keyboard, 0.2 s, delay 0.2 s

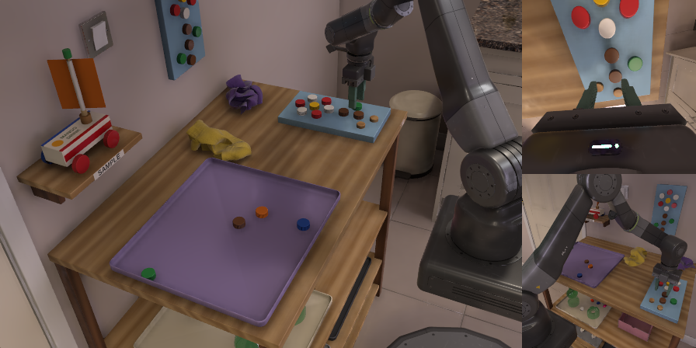R 230 823 1394, 0 100 -1, 54 1 84, 44. Base. Camera 1750, -3 61 79, 100 6 0

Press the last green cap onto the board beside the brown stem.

> a33 r2 s36 e5
